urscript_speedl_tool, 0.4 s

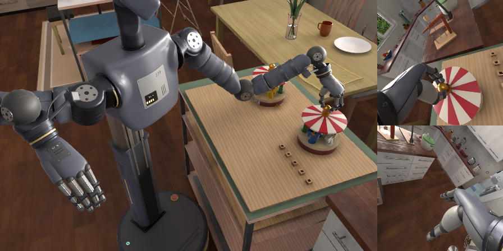R -272 574 441, 0 100 0, 76 0 -65, 96, tips 15 -12 123, 21 106 124, 4 106 125, -13 107 122, -28 104 102. L 530 830 1004, 0 100 1, -71 -1 70, 21, tips 16 -29 124, 24 -64 125, 6 -65 125, -10 -42 57, -22 -41 51. Base. Camera 1903, -4 67 74, 100 5 0

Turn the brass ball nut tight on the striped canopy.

speedl(in_tool([0.000, 0.000, 0.000, 0.00, 0.00, 0.00]), a=5) # right
rq_move(0) # right
set_thumb([0.000, 0.000, 0.000]) # right
set_index([0.000, 0.000, 0.000]) # right
set_middle([0.000, 0.000, 0.000]) # right
set_ring([0.000, 0.000, 0.000]) # right
set_little([0.000, 0.000, 0.000]) # right
speedl(in_tool([-0.001, 0.000, 0.001, 0.00, 0.00, 1.94]), a=5) # left
rq_move(240) # left
set_thumb([0.000, 0.000, 0.000]) # left
set_index([0.000, 0.000, 0.000]) # left
set_middle([0.000, -0.003, 0.001]) # left
set_ring([-0.001, -0.003, -0.003]) # left
set_little([-0.001, -0.003, -0.003]) # left
set_base([0.000, 0.000, 0.000])
